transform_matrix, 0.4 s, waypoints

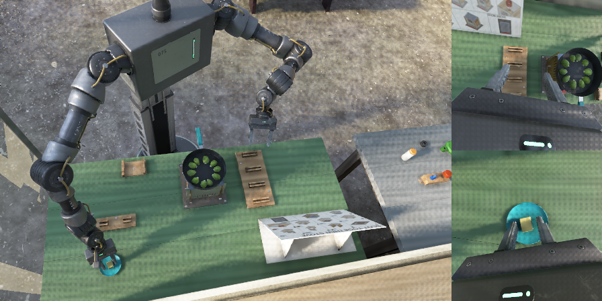R 467 -619 28, 41 -8 -91, -20 -98 0, 39. L 512 151 316, 44 -37 -82, -64 -76 0, 69. Base. Camera 838 -495 1460, -30 38 -87, 65 75 11
right matrix: 0.891 -0.199 0.408 0.467 -0.180 -0.980 -0.084 -0.619 0.417 0.001 -0.909 0.028; gripper: 0.039
left matrix: 0.625 -0.644 0.440 0.512 -0.528 -0.765 -0.369 0.151 0.574 -0.002 -0.819 0.316; gripper: 0.069
base: 0.000 0.000 0.000

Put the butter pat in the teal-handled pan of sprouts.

right matrix: 0.890 -0.200 0.410 0.467 -0.180 -0.980 -0.086 -0.619 0.418 0.003 -0.908 0.025; gripper: 0.036
left matrix: 0.626 -0.644 0.440 0.513 -0.528 -0.765 -0.369 0.151 0.574 -0.002 -0.819 0.316
